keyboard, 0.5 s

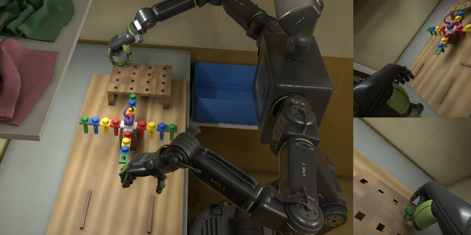R -167 1048 1463, 0 100 0, -100 0 2, 22, tips 15 21 125, 15 73 126, 7 44 74, -10 41 66, -22 40 59. L -27 930 751, 0 100 -2, 89 -1 -46, 66, tips 15 -6 124, 21 -87 125, 4 -87 125, -13 -87 121, -27 -87 110. Base. Camera 1161, 4 67 74, 100 -6 0

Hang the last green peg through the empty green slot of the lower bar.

R> f4 w8 x1 little 1 -1 1
